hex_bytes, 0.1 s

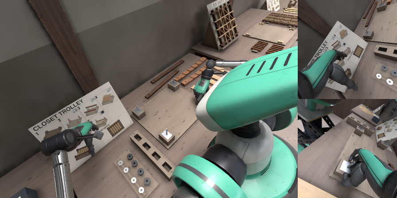R 276 699 604, 16 98 -14, -72 2 -69, 27, tips 16 18 106, 16 76 108, 6 44 73, -10 41 64, -22 40 57. L -289 539 281, -1 100 0, 15 0 -99, 96, tips 15 12 123, 21 -106 124, 4 -106 125, -13 -107 122, -28 -104 102. Base. Camera 758, -7 73 68, 99 10 0

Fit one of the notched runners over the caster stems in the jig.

8138027D5800800800B6F800800800800800800800800800800800800800800800800800800800800800000800800800800800800800800800800800800800800800800800800
